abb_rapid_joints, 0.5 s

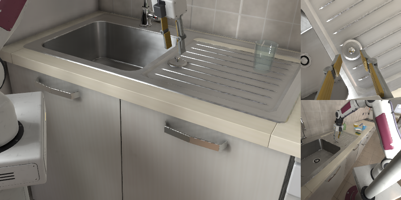R joints -28 34 87 0 45 0, 573 297 952, 21 11 -97, 47 -88 0, 50. Camera 213 -763 1389, 22 84 -50, 97 -24 2
MoveAbsJ [-28.3,34.2,86.5,0.0,45.5,0.3], vmax, fine, tool0;
g_MoveTo 50.2;

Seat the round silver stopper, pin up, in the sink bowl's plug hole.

MoveAbsJ [-28.1,35.4,86.3,0.2,44.5,-0.1], vmax, fine, tool0;
